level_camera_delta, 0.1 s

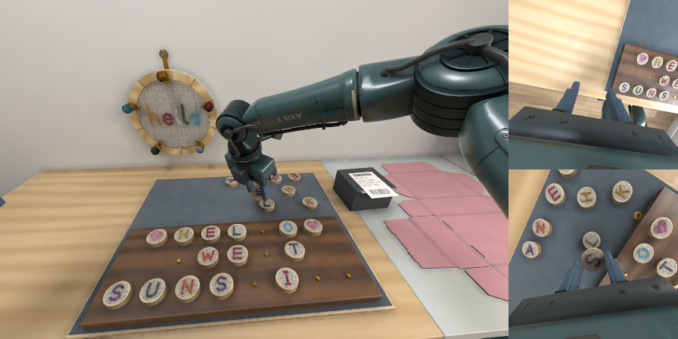R 11 325 415, 21 95 22, 75 -1 -66, 40. L -383 182 206, -1 99 14, 100 0 7, 50. Base. Camera 412, 0 53 85, 100 0 0

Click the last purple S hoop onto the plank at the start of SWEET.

R461499464500500500490 L500500500 B500500500
